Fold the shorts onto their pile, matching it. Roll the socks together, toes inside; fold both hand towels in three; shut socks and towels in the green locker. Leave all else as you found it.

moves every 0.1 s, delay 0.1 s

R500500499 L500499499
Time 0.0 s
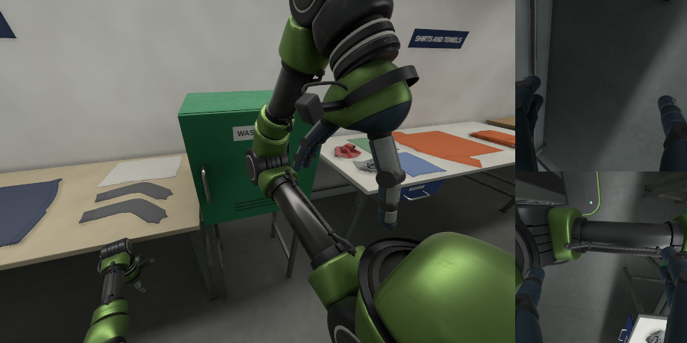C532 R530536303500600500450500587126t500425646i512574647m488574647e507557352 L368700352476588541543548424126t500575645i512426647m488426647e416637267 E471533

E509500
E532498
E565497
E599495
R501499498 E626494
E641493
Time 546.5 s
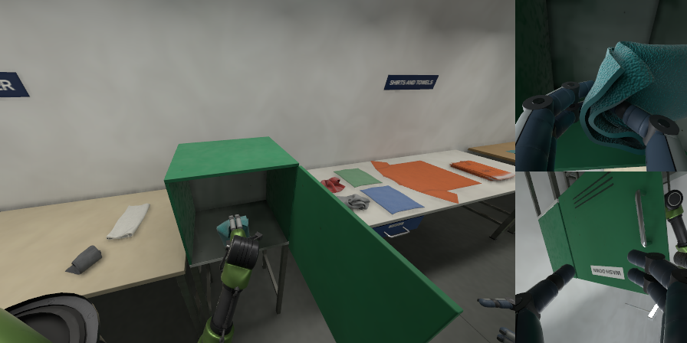C527 R643622300413524543453489412059t500461646i512538647m488537647e609647238 L477624380474511596503599490005t500509642i512487646m488488645e462662275 E518528

hold
hold
hold
E502505
E510519
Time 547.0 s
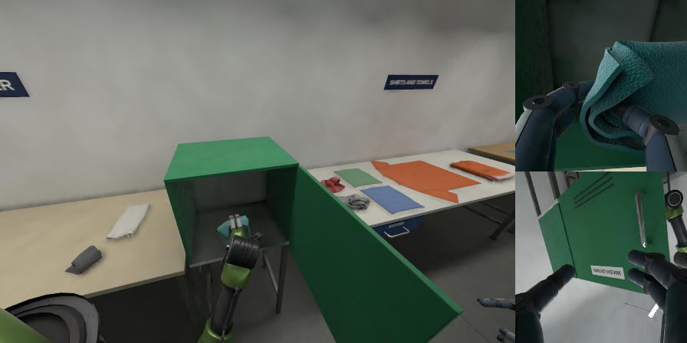C527 R643622300413524544453489412059t500461646i512538647m488537647e609647238 L477624380474511596503599490005t500510642i512487646m488488645e462662275 E518528

E517533
E517535
hold
hold
hold
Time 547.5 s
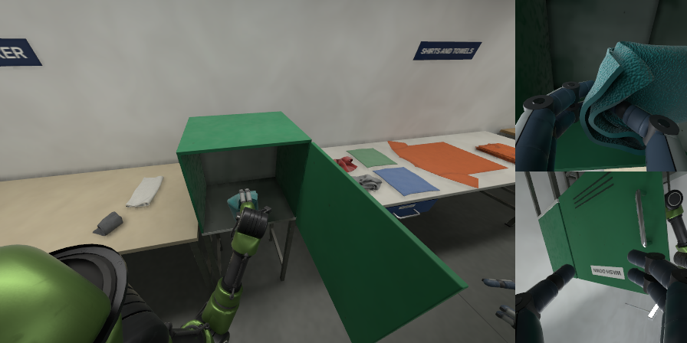C535 R647619292416524549448489415059t500461646i512538647m488537647e610644232 L487621383480511598502599490005t500510642i512487646m488488645e465659279 E522536

hold
hold
hold
hold
hold
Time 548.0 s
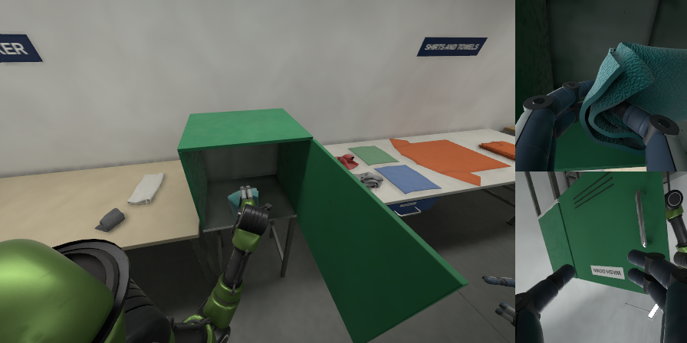C535 R647619292416524549447489416059t500461646i512538647m488537647e610644232 L487621383481511598502599490005t500510642i512487646m488488645e465659279 E522536

hold
hold
hold
hold
hold
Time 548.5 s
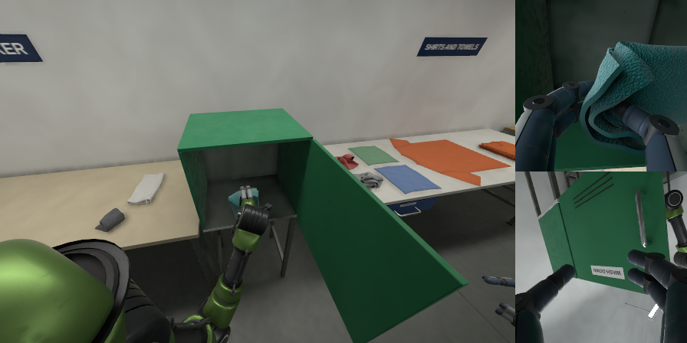C535 R647619292416524549447489416059t500461646i512538647m488537647e610644232 L487621383481511598502599490005t500510642i512487646m488488645e465659279 E522536

hold
hold
hold
hold
hold
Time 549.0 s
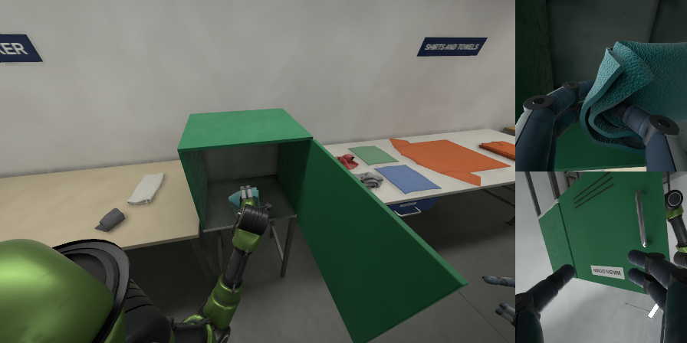C535 R647619292416524549447489416059t500461646i512538647m488537647e610644232 L487621383481511598502599490005t500510642i512487646m488488645e465659279 E522536

hold
hold
hold
hold
hold
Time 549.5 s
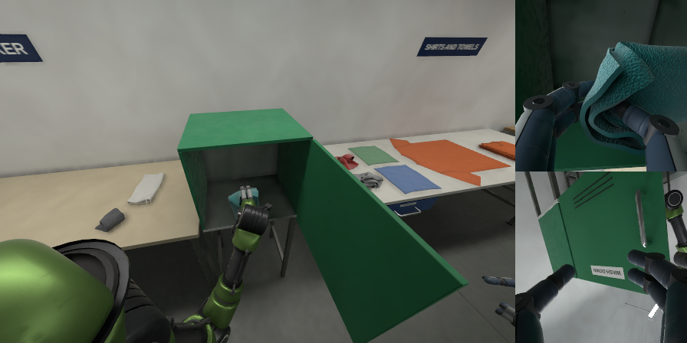C535 R647619292416524549447489416059t500461646i512538647m488537647e610644232 L487621383481511598502599490005t500510642i512487646m488488645e465659279 E522536

hold
hold
hold
hold
hold
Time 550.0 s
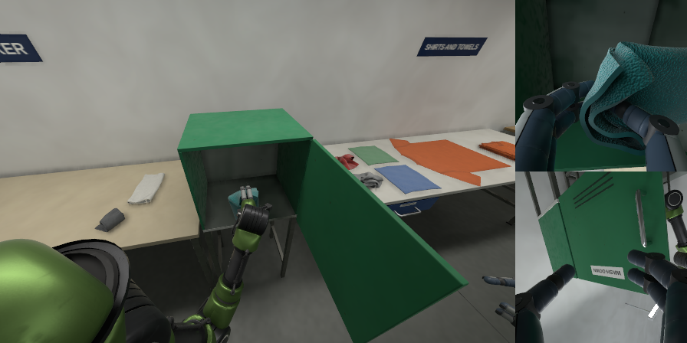C535 R647619292416524549447489416059t500461646i512538647m488537647e610644232 L487621383481511598502599490005t500510642i512487646m488488645e465659279 E522536

hold
hold
hold
hold
hold
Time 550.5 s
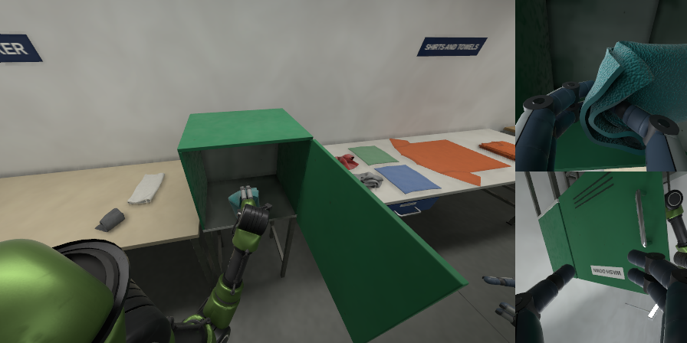C535 R647619292416524549447489416059t500461646i512538647m488537647e610644232 L487621383481511598502599490005t500510642i512487646m488488645e465659279 E522536

hold
hold
hold
hold
hold
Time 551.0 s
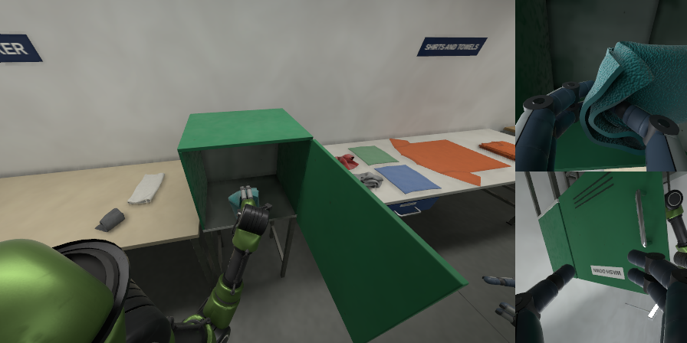C535 R647619292416524549447489416059t500461646i512538647m488537647e610644232 L487621383481511598502599490005t500510642i512487646m488488645e465659279 E522536

hold
hold
hold
hold
hold
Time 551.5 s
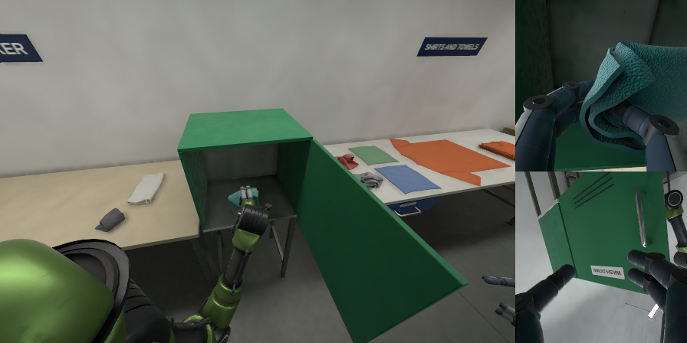C535 R647619292416524549447489416059t500461646i512538647m488537647e610644232 L487621383481511598502599490005t500510642i512487646m488488645e465659279 E522536

hold
hold
hold
hold
hold
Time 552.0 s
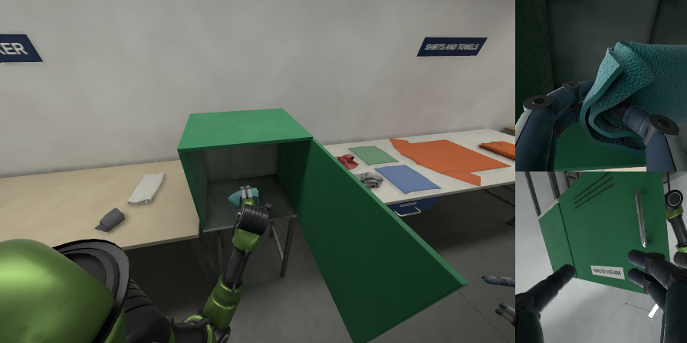C535 R647619292416524549447489416059t500461646i512538647m488537647e610644232 L487621383481511598502599490005t500510642i512487646m488488645e465659279 E522536

hold
hold
hold
L496500515
L494500530
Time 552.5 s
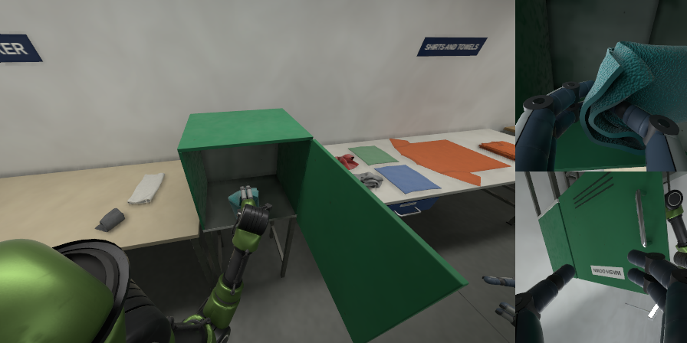C535 R647619292416524549447489416059t500461646i512538647m488537647e610644232 L487621384481511598502599490005t500510642i512487646m488488645e465659279 E522536

L492501543
L492501547
L492501547
L492500546
L492500546
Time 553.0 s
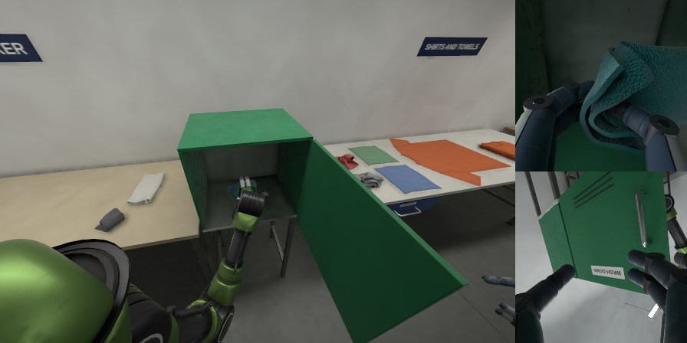C535 R647619292416524549447489416059t500461646i512538647m488537647e610644232 L484621402480511597502599490005t500510642i512487646m488488645e468655291 E522536

L492500546
L492501546
L492501545
L492502543
L491502541
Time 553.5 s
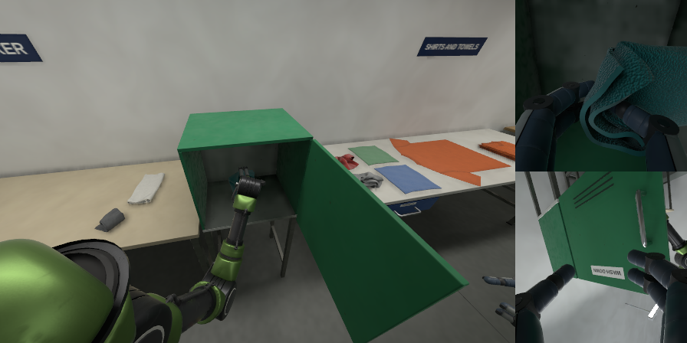C535 R647619292416524549447489416059t500461646i512538647m488537647e610644232 L481622422480510597502599490005t500510642i512487646m488488645e469650303 E522536

L491502539
L491502538
L492503537499500500500
L491503537
L491502537
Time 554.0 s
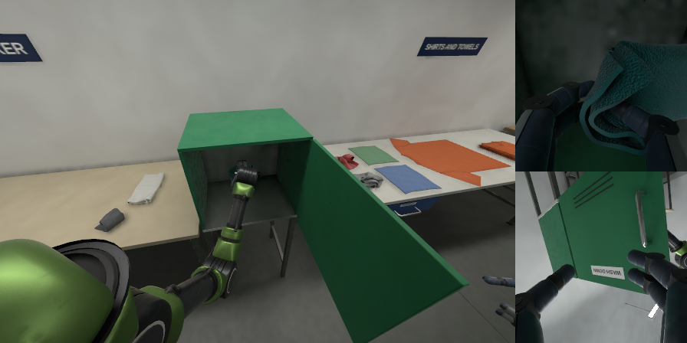C535 R647619291416524549447489416059t500461646i512538647m488537647e610644232 L478623438480511597502599489005t500510642i512487646m488488645e468643314 E522536

L491503536499501499500
L492503532
L493505526
L496506515
L498508505499500500500
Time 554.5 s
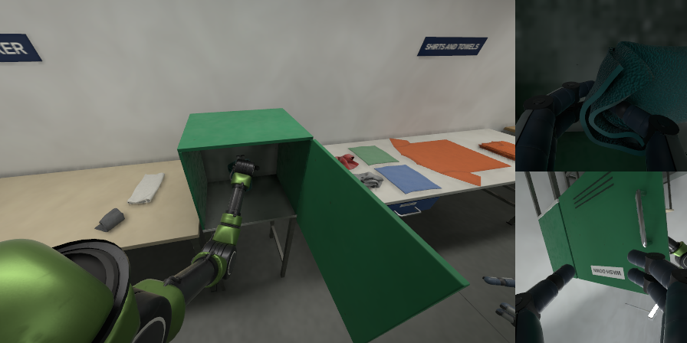C535 R647619291416524549447489416059t500461646i512538647m488537647e610644232 L475625451481512597503599488005t500510642i512487646m488488645e468637322 E522536

L500511494
L501512487
L502514483499500500500
L502513481t500491497
L503514479499500500500
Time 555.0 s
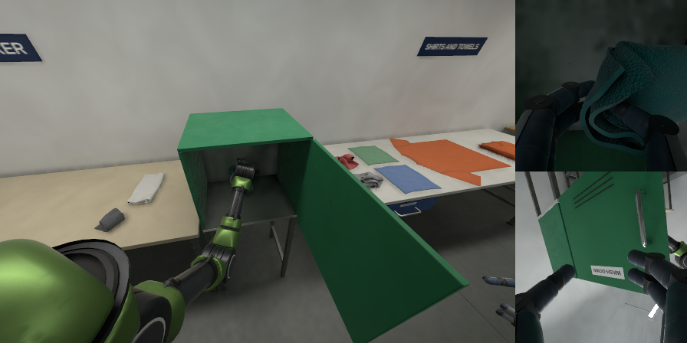C535 R647619291416524549447489416059t500461646i512538647m488537647e610644232 L476631447481514597503599487005t500510643i512487646m488488645e468640318 E522536

L503513477i500510496m500509497
L504513475499500500500
L504513474t500491496
L504513474
L503514474499500499500
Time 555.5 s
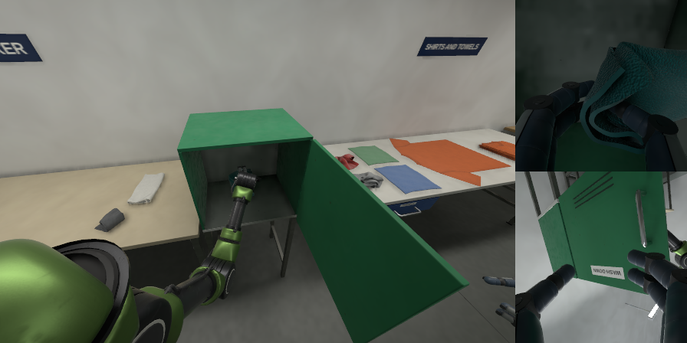C535 R647619291416524549447489416059t500461646i512538647m488537647e610644232 L478636437481515597503599486005t500509643i512487646m488488645e467646309 E522536

L503515474
L504515475
L504517475499500500500
L503518476
L503520476499500500500
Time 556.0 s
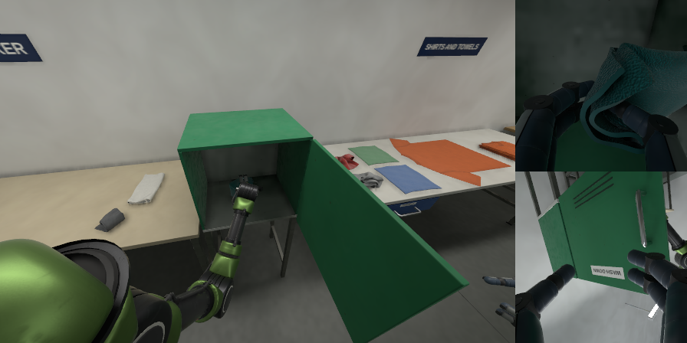C535 R647619291416524549447489416059t500461646i512538647m488537647e610644232 L480643427481516597503599484005t500509643i512487646m488488645e466652300 E522536

L503520477499500500500
L503521478
L503521478499500500500
L503522478
L503522477499500499500
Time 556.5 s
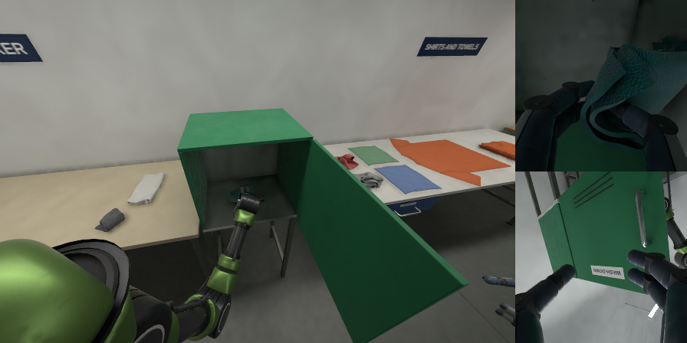C535 R647619292416524549447489416059t500461646i512538647m488537647e610644232 L482652418481517597503598483005t500509643i512487646m488488645e464656291 E522536

L503522477
L502522478498500500500
L503523479
L503524479499500500500
L503524479
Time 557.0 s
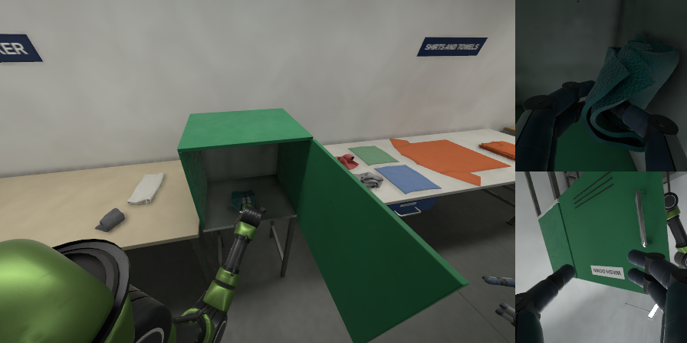C535 R647619292416524549447489416059t500461646i512538647m488537647e610644232 L484662409481519596503598481005t500509643i512487646m488488645e462658282 E522536

L502524479499500499500
L502524479
L503525479
L503525480
L503524481499500500500
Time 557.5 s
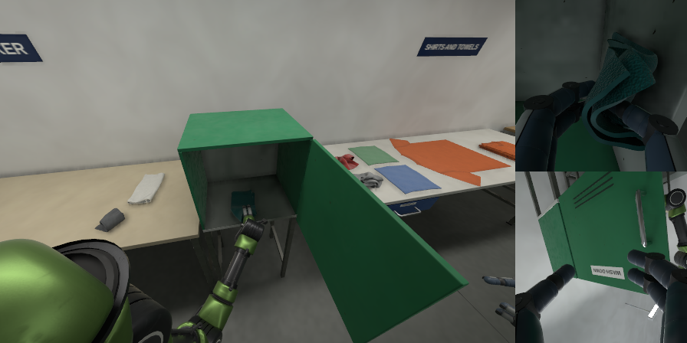C535 R647619292416524549447489416059t500461646i512538647m488537647e610644232 L485672400481520596504598480005t500509643i512487646m488488645e459660273 E522536

L502521483
L501519485
L501517487
L501516489
L501516489
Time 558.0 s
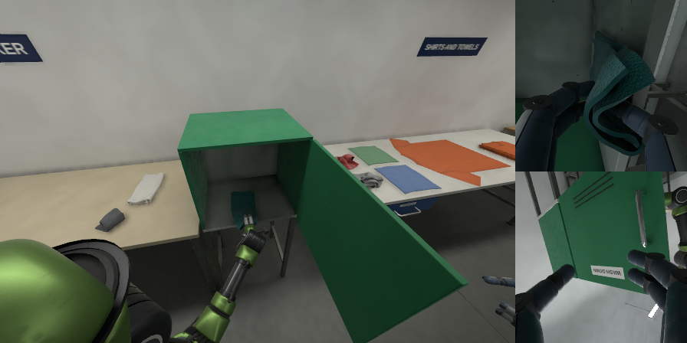C535 R647619292416524549447489416059t500461646i512538647m488537647e610644232 L487681394481521596504598480005t500509643i512487646m488488645e457661268 E522536

L501516490
L501516489
L500514490
L500510493
hold
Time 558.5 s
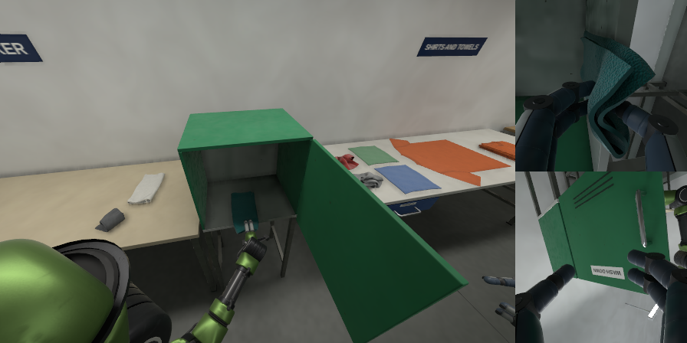C535 R647619292416524549447489416059t500461646i512538647m488537647e610644232 L487687390481521596504598480005t500510643i512487646m488488645e456661265 E522536

hold
L499500499
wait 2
L499500499
L499501499
L499502500t500495498i500507497m500506498
L499502500t500504501i500500499m500499500
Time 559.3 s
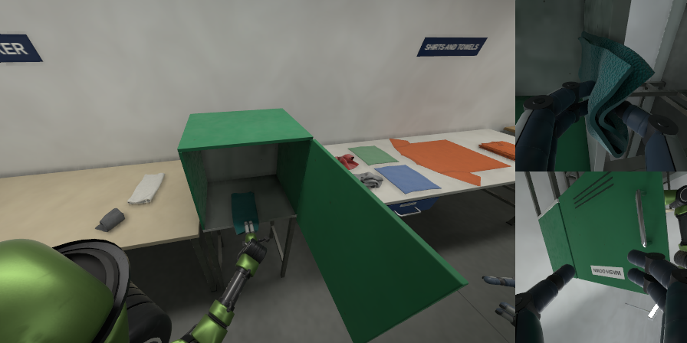C535 R647619292416524549447489416059t500461646i512538647m488537647e610644232 L487688390481521596504598480005t500510643i512487646m488488645e456661264 E522536

L499502500t500510502i500493500m500493501
L499502499t500509502i500494501
L499502499t500513502i500489501m500488501
L499502499t500506501i500495501m500494501
L499502500t500508500i500492500m500491500
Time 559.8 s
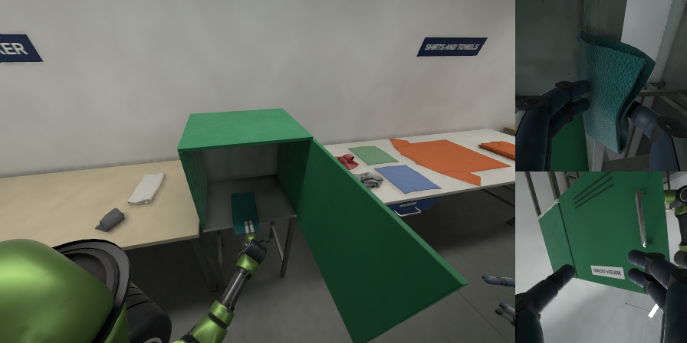C535 R647619292416524549447489416059t500461646i512538647m488537647e610644232 L487689390481521596504598480030t500524646i512477647m488477647e456661264 E522536

L499502500t500503500i500497500m500497500
L499502500t500507500i500493500m500493500
L499503499t500503500i500496500m500497500
L499503499t500506500i500493500m500493500
L499503499t500503500i500497500m500497500
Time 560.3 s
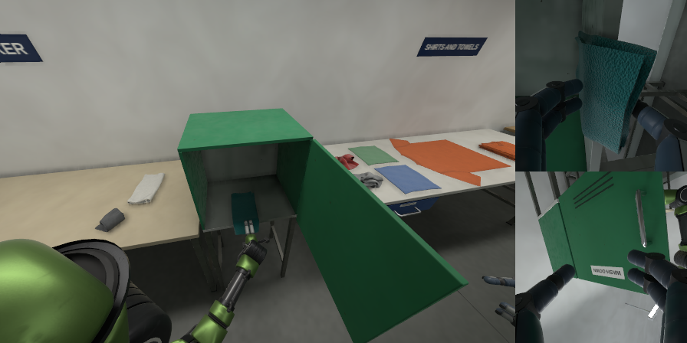C535 R647619292416524549447489416059t500461646i512538647m488537647e610644232 L488690390481521596504598480044t500531646i512470647m488470647e456661264 E522536

L499503499t500506500i500493500m500494500
L499503500t500503500i500497500m500497500
L499503500t500507500i500493500m500493500
L499503500t500503500i500497500m500496500
L499503499t500507500i500493500m500493500
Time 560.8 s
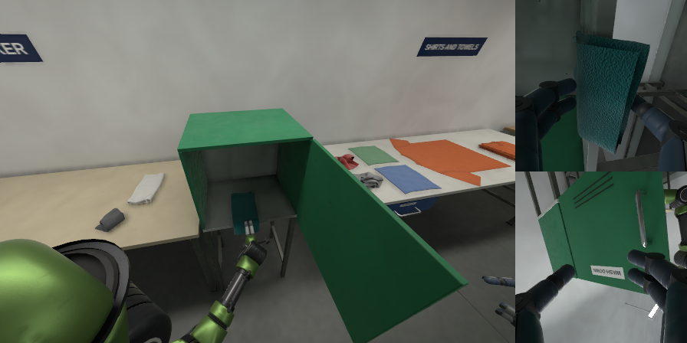C535 R647619292416524549447489416059t500461646i512538647m488537647e610644232 L488691390481521596504598479059t500539646i512463647m488463647e456661264 E522536

L499503499t500503500i500496500m500496500
L500503497t500506500i500493500m500494500
L500502494
L501501488
L502500482
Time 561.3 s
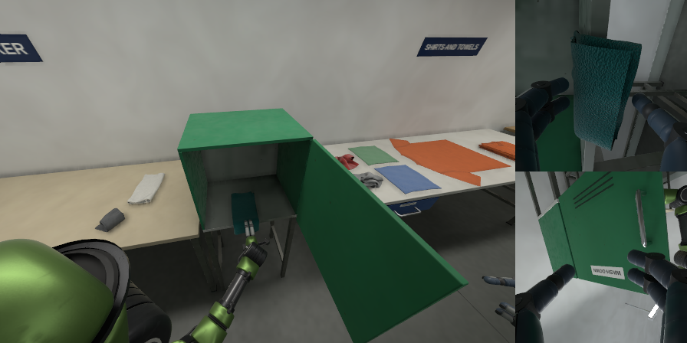C535 R647619292416524549447489416059t500461646i512538647m488537647e610644232 L488693388481521596504598479072t500545646i512455647m488456647e455661263 E522536

L503500476
L504499472m500499500
L504497472
L504492475500500499500
L503485483499499494500
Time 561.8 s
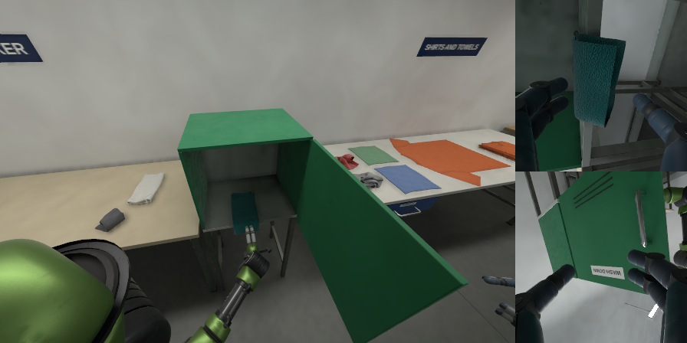C535 R647619292416524549447489416059t500461646i512538647m488537647e610644232 L490692378481521596504598479073t500545646i512455647m488455647e451661257 E522536

L501478490499497488500
L499471497498496484500
L498466502498495482500
L498466506498496482500
L498468509498495481500
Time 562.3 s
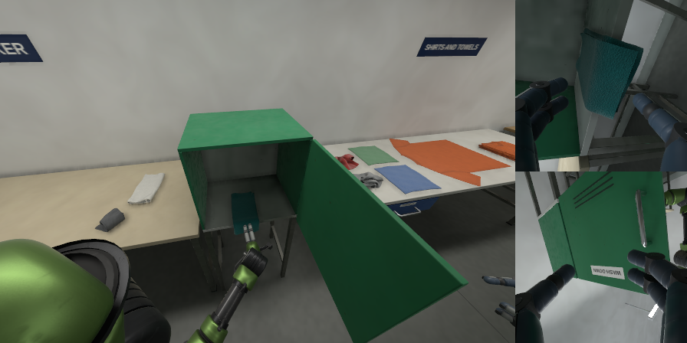C535 R647619292416524549447489416059t500461646i512538647m488537647e610644232 L490681376481528594525594478073t500545646i512455647m488455647e450661256 E522536

L496473514497494481500
L495479518496492480500
L494484523496491479500
L494488526496491478500
L494490527496491478500
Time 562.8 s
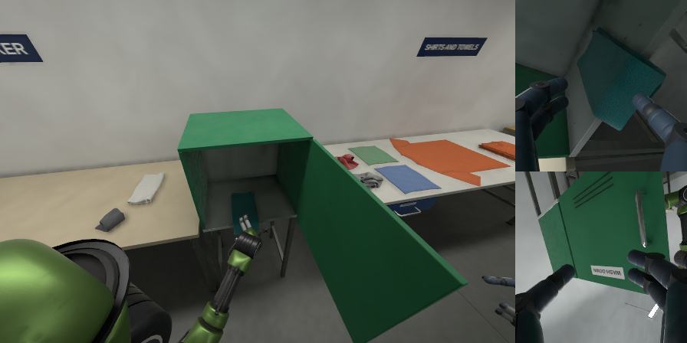C535 R647619292416524549447489416059t500461646i512538647m488537647e610644232 L489672384480538591554581478073t500545646i512455647m488455647e455661263 E522536

L494491527496491479500
L493491527496490479500
L493491528496490479500
L493492528496491478500
L493494529496491479500
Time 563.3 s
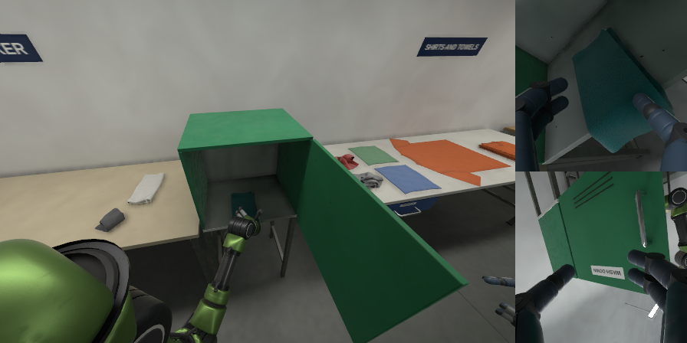C535 R647619292416524549447489416059t500461646i512538647m488537647e610644232 L487669396482549585578560483073t500545646i512455647m488455647e458660274 E522536

L493497529496490480500
L493500530495490483500
L493503530494490484500
L493505531494490485500
L493506531494489485500
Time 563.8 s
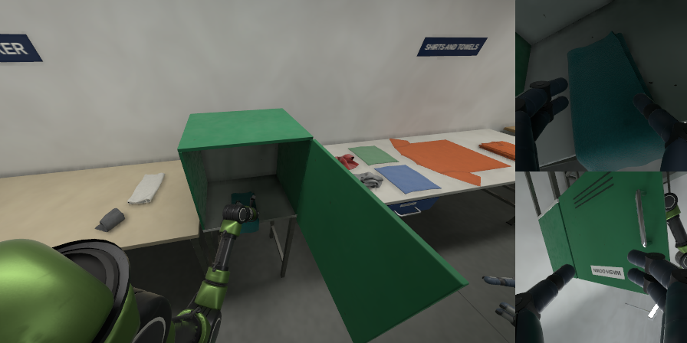C535 R647619292416524549447489416059t500461646i512538647m488537647e610644232 L484670408484559579593537492073t500545646i512455647m488455647e459658286 E522536

L493506531494489485500
L493507529494489485500
L493508527494490485500i500501500m500501500
L494510522495492488500
L495512518497495492500
